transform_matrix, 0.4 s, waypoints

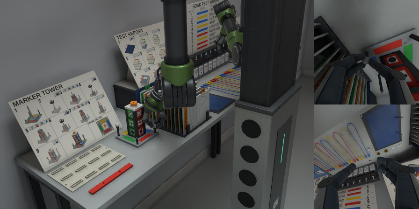R 336 -512 263, 29 -11 -95, 34 94 0, 50, tips 0 -34 145, 12 33 147, -12 33 147. L 371 27 45, 19 -12 -97, 51 86 -1, 5, tips 0 12 144, 12 -11 147, -12 -9 146. Base. Camera -462 914 715, 61 -67 -43, -76 -65 -6
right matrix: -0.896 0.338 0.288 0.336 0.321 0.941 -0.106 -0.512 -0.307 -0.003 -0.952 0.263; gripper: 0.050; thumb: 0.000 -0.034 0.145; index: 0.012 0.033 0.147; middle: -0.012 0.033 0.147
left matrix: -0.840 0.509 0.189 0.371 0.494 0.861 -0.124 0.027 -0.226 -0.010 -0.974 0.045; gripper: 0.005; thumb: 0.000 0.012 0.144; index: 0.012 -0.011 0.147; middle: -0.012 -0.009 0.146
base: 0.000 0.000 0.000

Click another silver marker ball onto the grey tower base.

right matrix: -0.896 0.338 0.288 0.335 0.321 0.941 -0.106 -0.512 -0.307 -0.003 -0.952 0.262; middle: -0.012 0.032 0.146
left matrix: -0.840 0.508 0.191 0.371 0.493 0.861 -0.124 0.026 -0.227 -0.011 -0.974 0.048; gripper: 0.012; thumb: 0.000 0.016 0.144; index: 0.012 -0.015 0.147; middle: -0.012 -0.013 0.146
